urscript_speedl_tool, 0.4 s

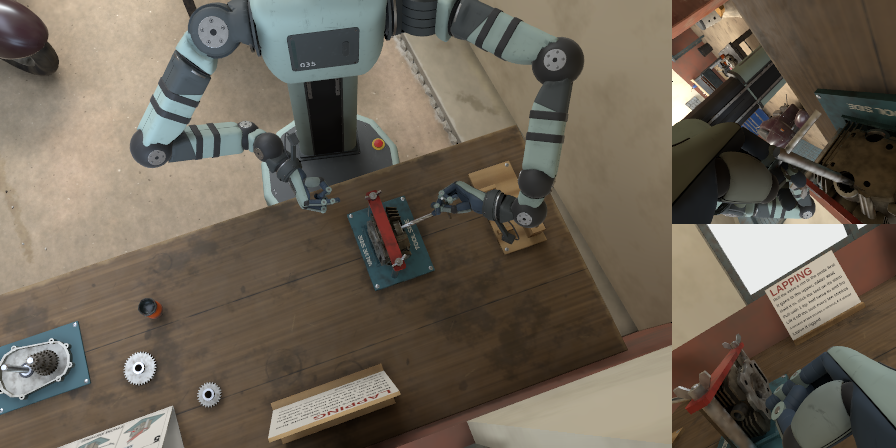R -28 1234 456, 97 17 -16, -16 1 -99, 0, tips 17 37 67, 15 40 104, 5 37 62, -8 34 55. L 190 1194 415, -91 28 -30, 21 -30 -93, 0, tips 12 -52 97, 18 -35 102, 3 -24 94, -9 -37 46. Base. Camera 1335, -2 95 31, 100 2 0

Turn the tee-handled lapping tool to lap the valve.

speedl(in_tool([0.000, -0.001, 0.000, 0.00, 0.00, 0.00]), a=5) # right
rq_move(255) # right
set_thumb([0.000, 0.000, 0.000]) # right
set_index([0.000, 0.000, 0.000]) # right
set_middle([0.000, 0.000, 0.000]) # right
set_ring([0.000, 0.000, 0.000]) # right
speedl(in_tool([-0.004, -0.036, -0.002, 0.00, -0.02, 1.55]), a=5) # left
rq_move(255) # left
set_thumb([0.000, 0.000, 0.000]) # left
set_index([0.000, 0.000, 0.000]) # left
set_middle([0.000, 0.000, 0.000]) # left
set_ring([0.000, 0.000, 0.000]) # left
set_base([0.000, 0.000, 0.000])
